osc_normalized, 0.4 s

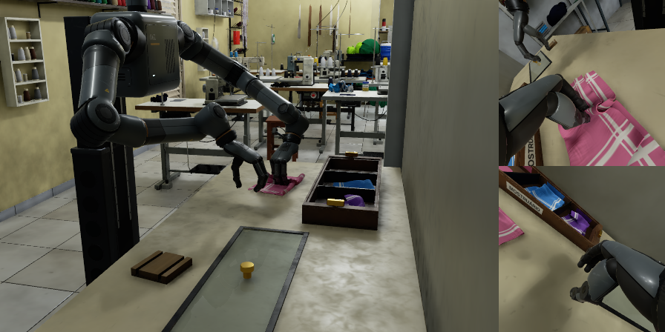R 435 -121 91, 0 0 -100, 100 -2 0, 44, tips 17 16 123, 26 77 124, 6 77 124, -15 78 121. L 463 172 18, 0 -1 -100, 27 96 -1, 1, tips 16 -34 125, 24 -51 125, 6 -52 125, -13 -48 122. Base. Camera 792 -1399 501, -26 93 -26, 96 26 -1

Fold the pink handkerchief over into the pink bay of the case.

[0.000, 0.000, 0.000, 0.000, 0.000, 0.000, 0.08, 0.000, 0.000, 0.000, 0.000, 0.000, 0.000, 0.000, 0.000, 0.000, 0.000, 0.000, 0.000, 0.001, -0.001, 0.178, 0.006, -0.004, 0.240, 1.00, 0.000, 0.000, 0.000, 0.000, 0.000, 0.000, 0.000, 0.000, 0.000, 0.000, 0.000, 0.000, 0.000, 0.000, 0.000]
